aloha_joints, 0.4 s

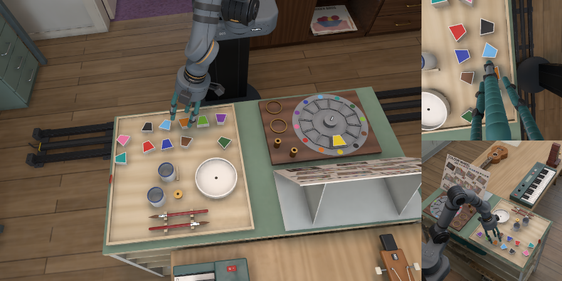R joints -12 41 22 125 -43 31 48, 481 -202 61, 3 -31 -95, -81 -56 16, 56. Torso joints 689. Base. Camera 1062 -107 880, -50 -1 -87, 10 99 -7
[-0.209, 0.711, 0.383, 2.187, -0.748, 0.539, 0.840, 0.44, 0.689, 0.000, 0.000, 0.000]

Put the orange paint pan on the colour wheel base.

[-0.227, 0.765, 0.415, 2.186, -0.836, 0.499, 0.941, 0.44, 0.689, 0.000, 0.000, 0.000]
